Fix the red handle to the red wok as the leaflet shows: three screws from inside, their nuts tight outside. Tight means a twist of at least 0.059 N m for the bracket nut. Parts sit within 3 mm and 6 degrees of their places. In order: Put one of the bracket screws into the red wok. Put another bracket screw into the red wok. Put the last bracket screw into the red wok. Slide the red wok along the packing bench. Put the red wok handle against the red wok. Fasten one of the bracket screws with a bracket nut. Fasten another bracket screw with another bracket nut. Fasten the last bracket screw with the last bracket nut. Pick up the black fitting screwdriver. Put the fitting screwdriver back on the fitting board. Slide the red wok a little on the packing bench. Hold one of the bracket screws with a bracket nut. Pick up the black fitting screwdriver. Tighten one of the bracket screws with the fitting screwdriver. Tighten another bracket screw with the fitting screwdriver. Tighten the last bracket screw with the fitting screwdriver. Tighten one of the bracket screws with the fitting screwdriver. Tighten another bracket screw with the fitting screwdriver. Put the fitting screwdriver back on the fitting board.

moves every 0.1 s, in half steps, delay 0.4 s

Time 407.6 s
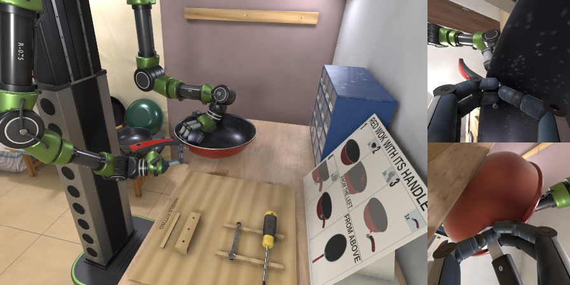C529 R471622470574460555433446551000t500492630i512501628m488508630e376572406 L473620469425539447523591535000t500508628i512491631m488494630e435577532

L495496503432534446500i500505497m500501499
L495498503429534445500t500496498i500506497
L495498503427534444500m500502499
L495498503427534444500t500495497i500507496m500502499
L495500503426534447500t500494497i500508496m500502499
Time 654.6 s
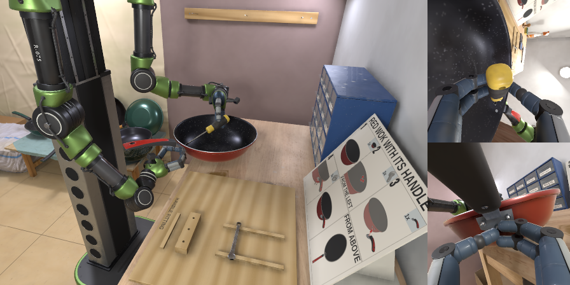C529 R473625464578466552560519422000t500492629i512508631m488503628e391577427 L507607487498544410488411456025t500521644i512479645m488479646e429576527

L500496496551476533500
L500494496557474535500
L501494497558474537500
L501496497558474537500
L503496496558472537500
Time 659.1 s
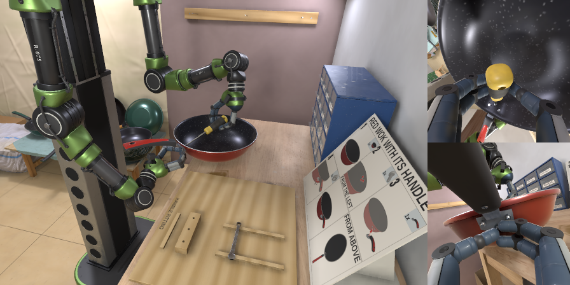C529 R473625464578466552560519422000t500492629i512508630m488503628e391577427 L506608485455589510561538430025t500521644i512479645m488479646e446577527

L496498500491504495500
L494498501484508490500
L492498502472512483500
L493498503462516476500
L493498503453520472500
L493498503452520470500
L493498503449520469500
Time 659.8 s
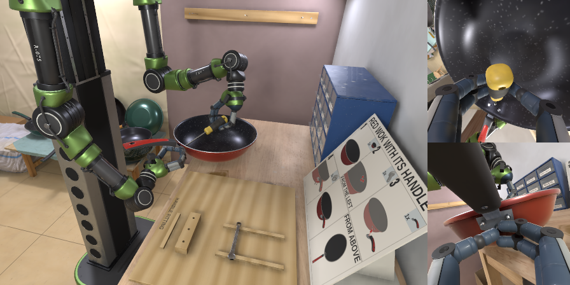C529 R473625464578465552560519422000t500492629i512508630m488503628e391576427 L506608485457590508560535428025t500521644i512479645m488479646e445577528

L493500503449520469500
L494500505449522469500
L494500505451522468500
L495502503455520471500
L495502503459516475500
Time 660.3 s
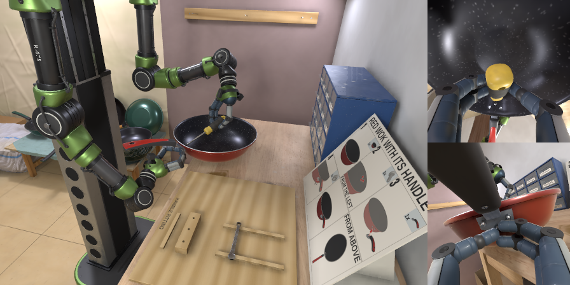C529 R473625464578465552560519422000t500492629i512508630m488503628e391577427 L506607485474595485553501415025t500521644i512479645m488479646e431577532

L496502502472512483500
hold
hold
hold
hold
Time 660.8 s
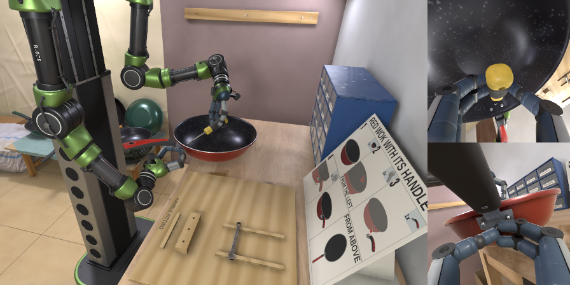C529 R473625464578465552560519422000t500492629i512508630m488503628e391577427 L506608485488590459538466414025t500521644i512479645m488479646e420575531

hold
L496500500493502495500
L496500502484506490500
L495500503472512483500
L495502504463516478500
L495502504457520474500
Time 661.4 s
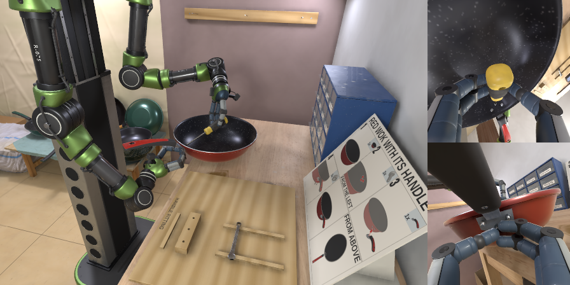C529 R473625464578465552560519422000t500492629i512508630m488503628e391577427 L506608485491587451533456416025t500521644i512479645m488479646e419574530

L497502504453520472500
L496502502452520470500
L496504502452520470500
L497504504452522470500
L497504504455522471500
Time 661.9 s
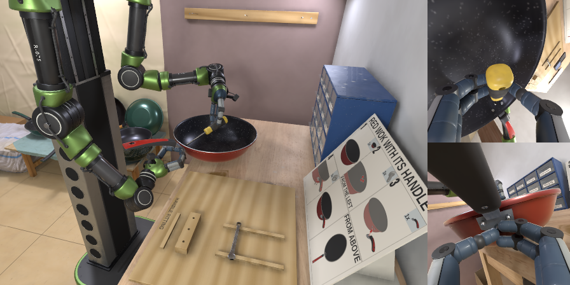C529 R473625464578465552560519422000t500492629i512508630m488503628e391577427 L505608485496577436520438424025t500521644i512479645m488479646e418574528

L497504504456520473500
L498502501462516476500
L498502501474512484500
L497500499487506491500
hold
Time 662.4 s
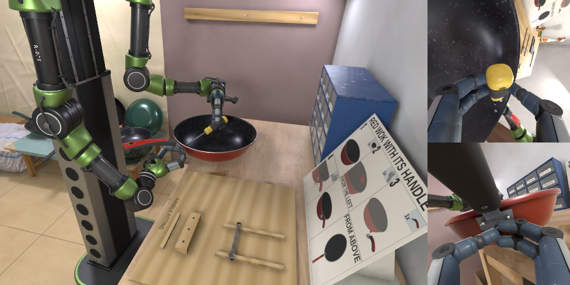C529 R473625464578466552560519422000t500492629i512508630m488503628e391577427 L505608485499553415495415447025t500521644i512479645m488479646e424575526

hold
hold
L497500499504500503500
L497500499507498505500
L497500499510496506500
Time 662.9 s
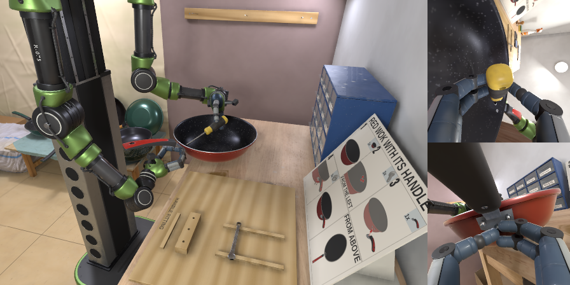C529 R473625464578466552560519422000t500492629i512508630m488503628e391576427 L505608486498538407482409463025t500521644i512479645m488479646e429576527

L497498499511496508500
L501496502
L504494505
L508494507
L511494508
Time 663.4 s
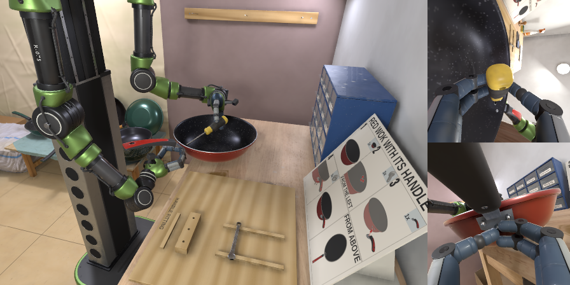C529 R473625464578465552560519422000t500492629i512508630m488503628e391577427 L505608486498541409484410460025t500521644i512479645m488479646e429576527

hold
hold
hold
hold
L501498502506496504500
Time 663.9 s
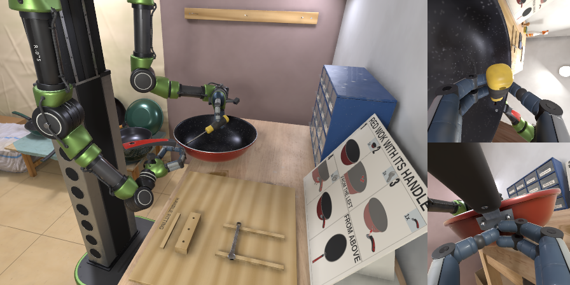C529 R473625464578465552560519422000t500492629i512508630m488503628e391577427 L507607486498543410487410458025t500521644i512479645m488479646e429576527

L504496503512494507500
L503494501522490514500
L502494499529486519500
L499496498539482526500
L498496496547478528500
L501496497553476532500
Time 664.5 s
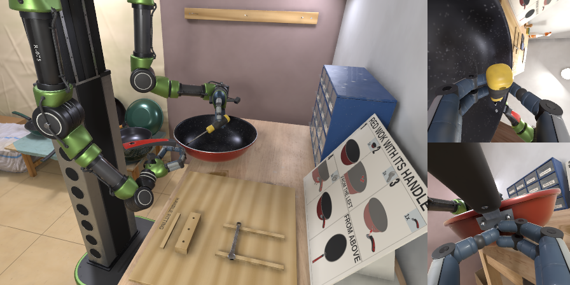C529 R473625464578465552560519422000t500492629i512508630m488503628e391577427 L508607487499546411490412454025t500521644i512479645m488479646e429576527

L500496496557474535500
L501494497557474535500
L501496497558474537500
L503496496558472537500
L503496496558472537500
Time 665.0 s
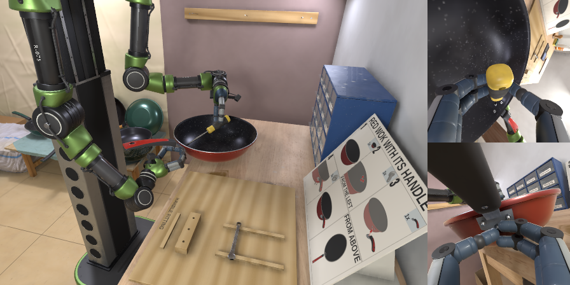C529 R473625464578465552560519422000t500492629i512508630m488503628e391577427 L508607487498568427510427432025t500521644i512479645m488479646e422575527

L503496496558472537500
L503498496557472535500
L503498496559474536500
L501498497559474536500
L501498497554474534500
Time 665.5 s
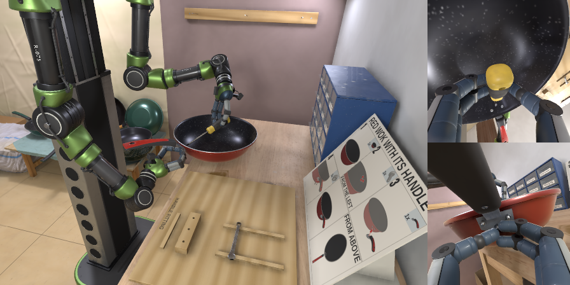C529 R473625464578465552560519422000t500492629i512508630m488503628e391577427 L508607487486591462540470413025t500521644i512479645m488479646e423575531

L501500497551476531500
L500500500542480527500
L500498500534486519500
L498498501521490512500
hold
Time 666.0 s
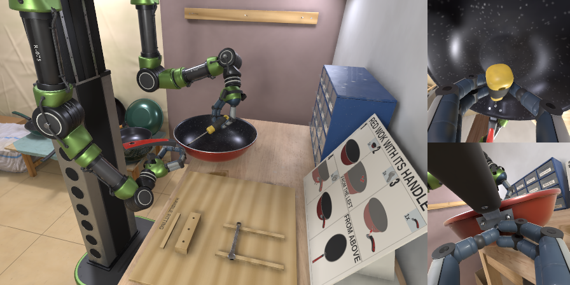C529 R473625464578465552560519422000t500492629i512508630m488503628e391577427 L508608487468594493556513418025t500521644i512479645m488479646e438577531

L498498501504498503500
hold
hold
hold
L496496497
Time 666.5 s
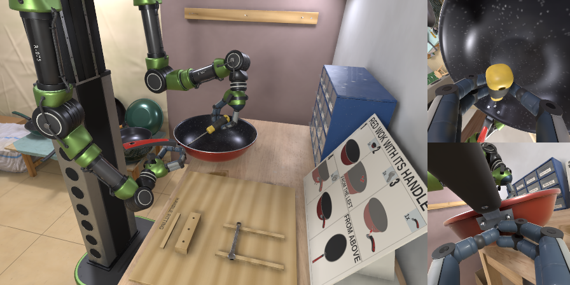C529 R473625464578466552560519422000t500492629i512508630m488503628e391577427 L508608487455589509561538430025t500521644i512479645m488479646e447577527

L493492495
L492492493
L493496495
L492500497
hold
L495500498
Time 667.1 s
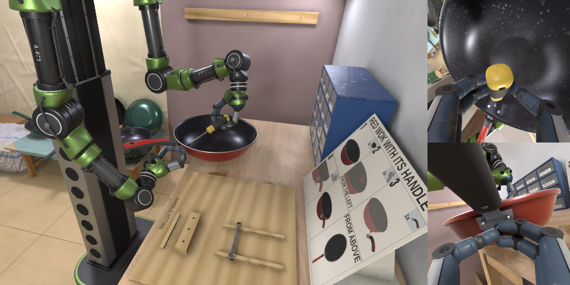C529 R473625464578465552560519422000t500492629i512508630m488503628e391577427 L508607487455589510561538430025t500521644i512479645m488479646e447577527

L495500498
L495500498
L495500498
hold
hold
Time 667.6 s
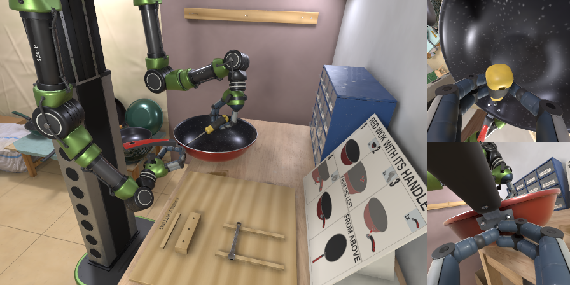C529 R473625464578465552560519422000t500492629i512508630m488503628e391577427 L507607486455589510561538430025t500521644i512479645m488479646e447577527

hold
L496498500
L496500500
hold
hold
hold
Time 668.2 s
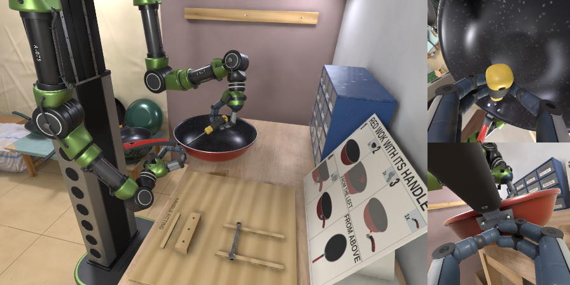C529 R473625464578465552560519422000t500492629i512508630m488503628e391577427 L506607485455589510561538430025t500521644i512479645m488479646e446577527

hold
L497498499
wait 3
L496500500491504495500
L494500501484508490500
L492498502472512483500
L493498503462516476500
L493498503455520471500
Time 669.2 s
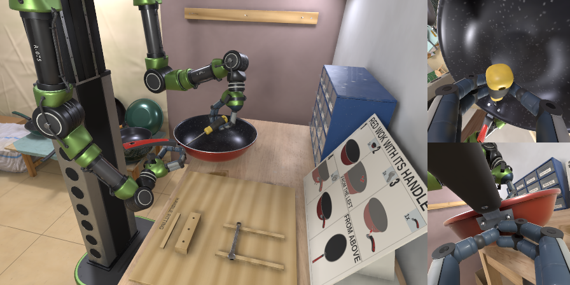C529 R473625464578465552560519422000t500492629i512508630m488503628e391577427 L506607485455589509561538430025t500521644i512479645m488479646e446577527

L491498504452522470500
L493498503449522469500
L493498503449522469500
L493500503449520469500
L494500505452520470500
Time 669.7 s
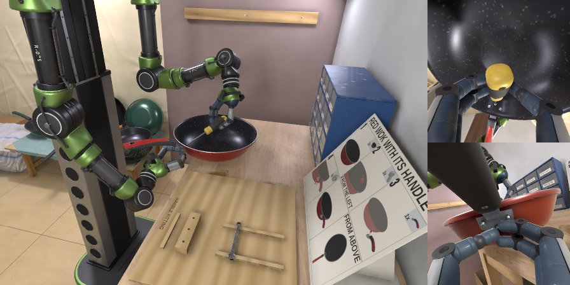C529 R473625464578466552560519422000t500492629i512508630m488503628e391576427 L506608485466594496557517420025t500521644i512479645m488479646e437577531

L495502504455520471500
L495502503459518475500
L496502502472512483500
hold
hold
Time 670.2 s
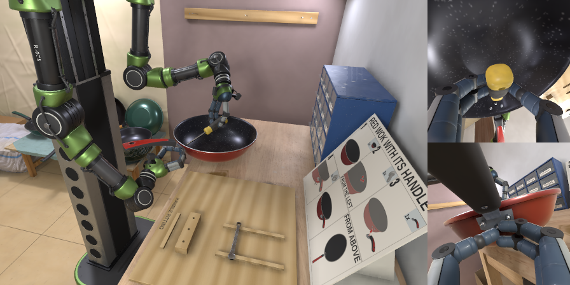C529 R473625464578465552560519422000t500492629i512508630m488503628e391577427 L505607485485592464542473413025t500521644i512479645m488479646e423575532

hold
hold
L496500500494504496500
L496500500485506492500
L495500503475510485500
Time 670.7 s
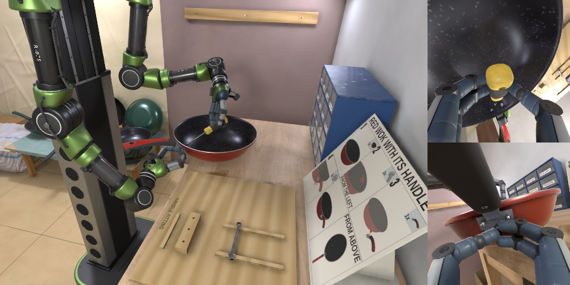C529 R473625464578465552560519422000t500492629i512508630m488503628e391577427 L506608485491587452533457416025t500521644i512479645m488479646e419574530

L495502503468514480500
L495502503465516477500
L496502502462518476500
L496502502463516478500
L496502502468514480500
L496500502478510486500
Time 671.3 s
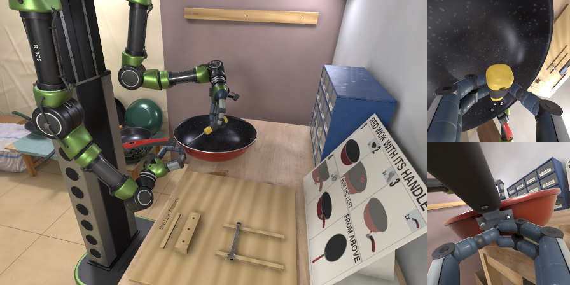C529 R473625464578465552560519422000t500492629i512508630m488503628e391577427 L505607485494582443526446420025t500521644i512479645m488479646e418574529

hold
hold
L497500499497502499500
hold
hold
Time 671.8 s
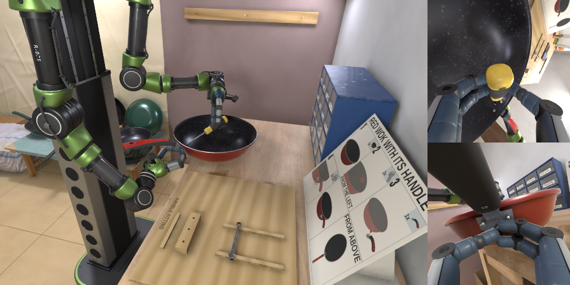C529 R473625464578465552560519422000t500492629i512508630m488503628e391577427 L505607485499567426509426433025t500521644i512479645m488479646e419575526

L496502502491504495500
L496502502481508489500
L496502502469514482500
L496504502459518475500
L496504502456520473500
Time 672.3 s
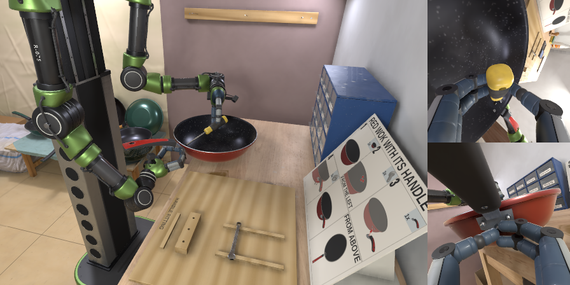C529 R473625464578465552560519422000t500492629i512508630m488503628e391577427 L505607485499565424507424435025t500521644i512479645m488479646e420575526

L498504501458518473500
L498504501471514481500
hold
hold
L496498500497502499500
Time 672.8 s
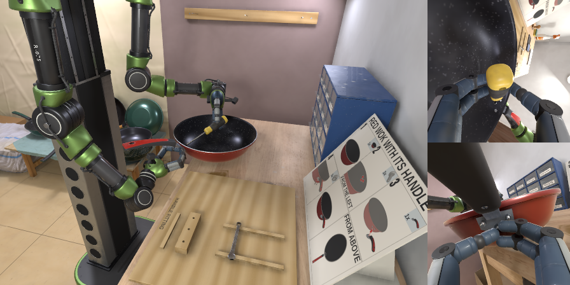C529 R473625464578465552560519422000t500492629i512508630m488503628e391576427 L505607485499552414494414449025t500521644i512479645m488479646e425576526

hold
hold
L497500499504498505500
L497500499510496506500
L497498499513494509500
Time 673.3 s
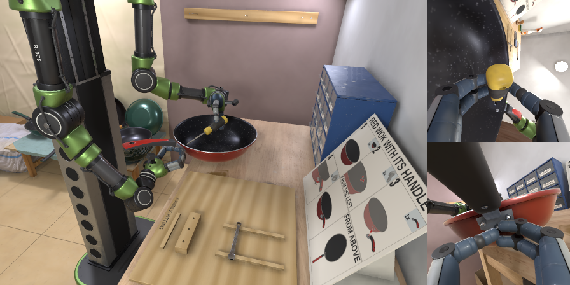C529 R473625464578465552560519422000t500492629i512508630m488503628e391576427 L505608485497537407482409464025t500521644i512479645m488479646e430576527

L497498499513494509500
L501496502510496506500
L506496504506498504500
L510494506
L511494508
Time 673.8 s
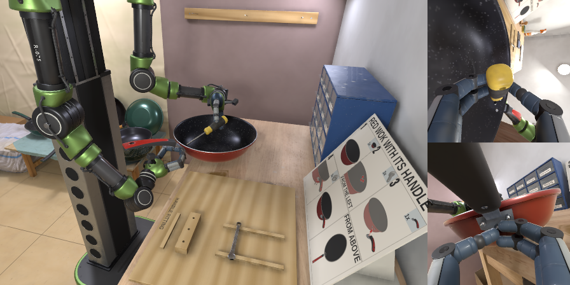C529 R473625464578465552560519422000t500492629i512508630m488503628e391576427 L505608486498541409485410460025t500521644i512479645m488479646e428576527

hold
hold
hold
hold
L501496502506498504500
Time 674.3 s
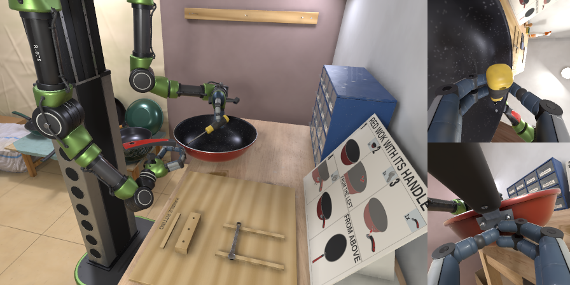C529 R473625464578465552560519422000t500492629i512508630m488503628e391577427 L507607486498545411488411455025t500521644i512479645m488479646e428576527

L504494503512494507500
L503494501520490515500
L502496499528486517500
L501496497538482524500
L501496497545480529500
L498496496551478533500
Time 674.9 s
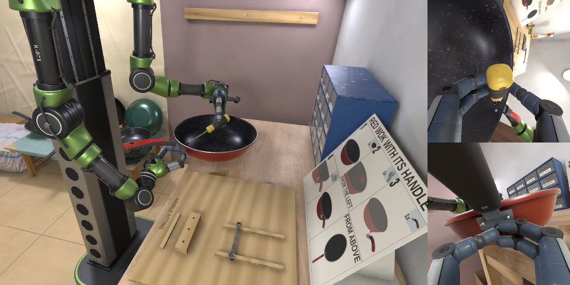C529 R473625464578465552560519422000t500492629i512508630m488503628e391577427 L508607487499549413491413452025t500521644i512479645m488479646e428576527

L500496496555476536500
L500496496557474535500
L501496497557474535500
L501496497557472535500
L503496496557472535500
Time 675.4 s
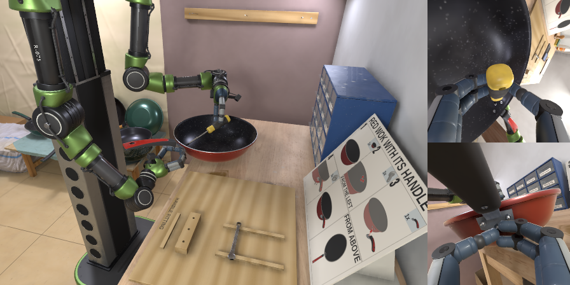C529 R473625464578465552560519422000t500492629i512508630m488503628e391577427 L508607487497569428511428431025t500521644i512479645m488479646e422575527

L503498496557472535500
L503498496557474535500
L502498499558474537500
L502498499558474537500
L504498498554474534500
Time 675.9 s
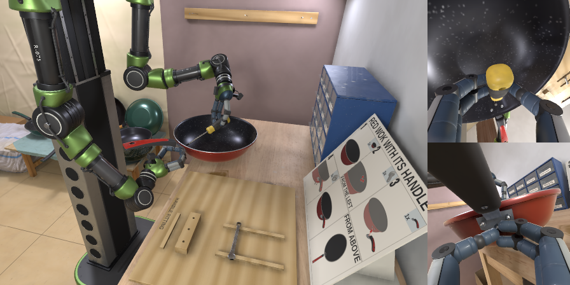C529 R473625464578465552560519422000t500492629i512508630m488503628e391577427 L508607487487590459538467414025t500521644i512479645m488479646e423575531

L501498497550478529500
L501498497541480525500
L499498498534486519500
L498498501522490514500
L498498501
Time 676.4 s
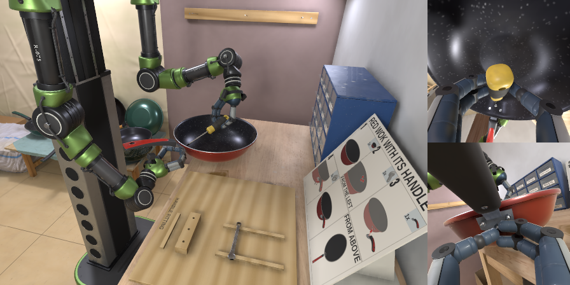C529 R473625464578465552560519422000t500492629i512508630m488503628e391577427 L508608487465594496557517420025t500521644i512479645m488479646e438577531

hold
hold
hold
L494496496
L491494491
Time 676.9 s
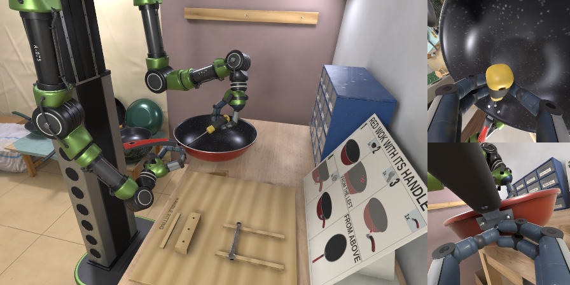C529 R473625464578466552560519422000t500492629i512508630m488503628e391577427 L508608487455589509561538430025t500521644i512479645m488479646e447577527

L489496492
L490498494
L492500497
L494500496
L495500498
L495500498
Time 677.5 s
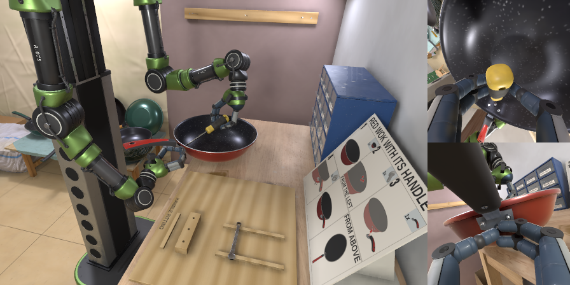C529 R473625464578466552560519422000t500492629i512508630m488503628e391577427 L507607486455589510561538430025t500521644i512479645m488479646e447577527

L495500498
L495500498
hold
hold
hold
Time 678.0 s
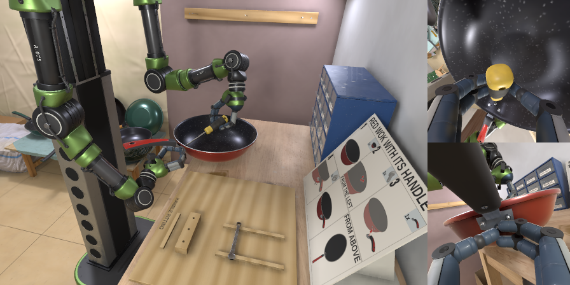C529 R473625464578465552560519422000t500492629i512508630m488503628e391577427 L506607485455589510561538430025t500521644i512479645m488479646e446577527

hold
L496498500
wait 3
L496500500491504495500
L494500501481508489500
L493498503468514480500
L493498503458518473500
L493498503451522468500
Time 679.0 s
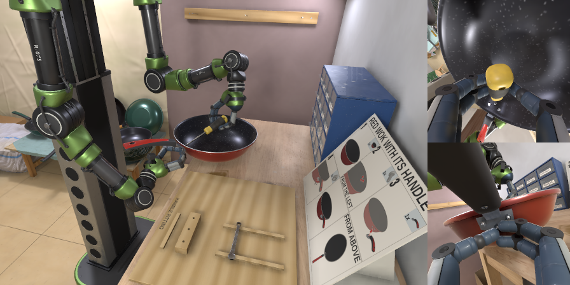C529 R473625464578465552560519422000t500492629i512508630m488503628e391577427 L506607485455589509561538430025t500521644i512479645m488479646e446577527

L493498503449524467500
L493498503449522469500
L493498503456518473500
R500498500 L495500503468512480500
hold
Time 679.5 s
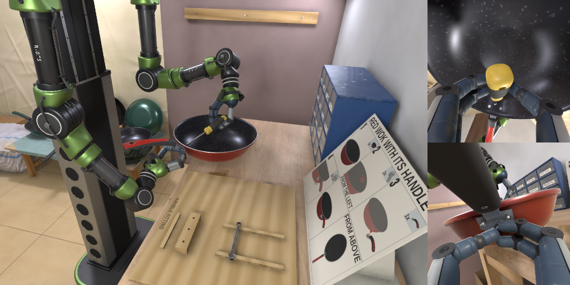C529 R473625464578466552560519422000t500492629i512508630m488503628e391576427 L506607485469595491556511418025t500521644i512479645m488479646e437577531

hold
hold
hold
hold
L496500500491504495500
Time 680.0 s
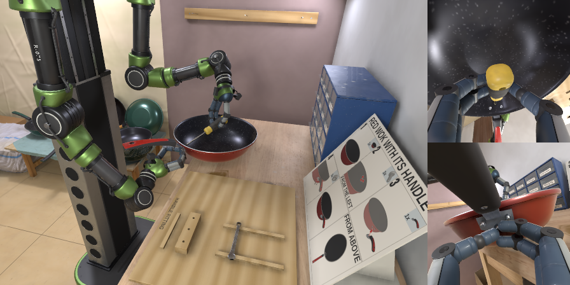C529 R473625464578466552560519422000t500492629i512508630m488503628e391577427 L506607485482594471547483413025t500521644i512479645m488479646e425576533

L496500500484508490500
L495500503474512484500
L495500503469514482500
L495500503474512484500
hold
hold
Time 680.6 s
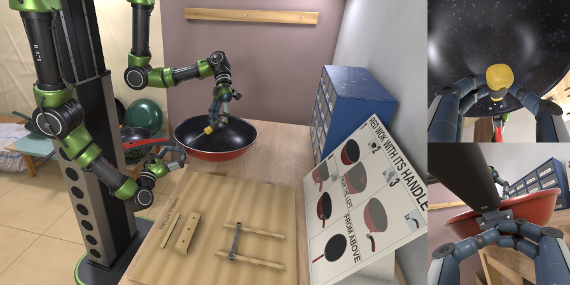C529 R473625464578466552560519422000t500492629i512508630m488503628e391576427 L506607485483593468545478413025t500521644i512479645m488479646e424575533

hold
hold
hold
L497500499491504495500
L496500500482508491500
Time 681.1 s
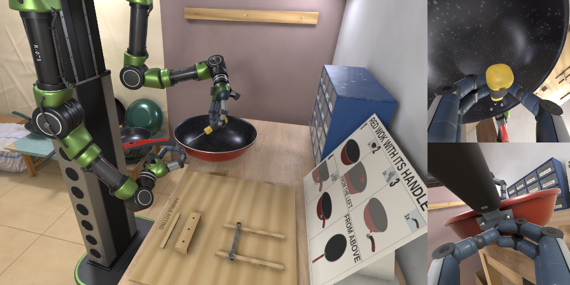C529 R473625464578465552560519422000t500492629i512508630m488503628e391577427 L506607485489589456536463415025t500521644i512479645m488479646e420575531

L495502503472512484500
L495502503468514480500
L495502503474512484500
hold
hold
hold
